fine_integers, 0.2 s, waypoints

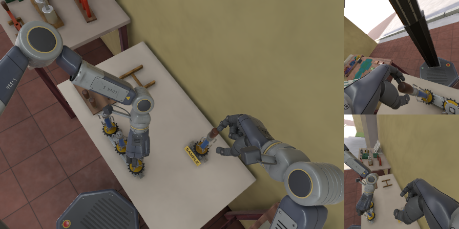R 476 -212 1391, -21 37 -90, 87 49 0, 24, tips 15 20 124, 15 74 125, 7 43 74, -10 40 66, -22 39 60. L 379 -8 1058, 1 0 -100, 85 52 1, 37, tips 15 -20 125, 23 -73 125, 6 -73 125, -10 -41 62, -22 -40 55. Base. Camera 232 -172 1946, 37 15 -92, 59 -80 10
47581,-21164,139142,-13836,-23671,-3133,2353,1465,1994,12417,1518,7390,12514,659,4304,7359,-979,4012,6572,-2169,3936,5955,37889,-791,105848,15309,27351,43,3735,1506,-2048,12459,2332,-7284,12519,623,-7283,12539,-1025,-4105,6160,-2170,-3977,5509,0,0,0

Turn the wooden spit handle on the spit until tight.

47557,-21211,139136,-13846,-23678,-3114,2372,1477,1990,12418,1514,7293,12513,623,4351,7339,-984,4007,6560,-2122,3935,5891,37873,-807,105898,8769,30112,75,3766,1519,-2018,12461,2319,-7298,12515,616,-7253,12527,-1028,-3958,6501,-2154,-3976,5665,4,10,-2
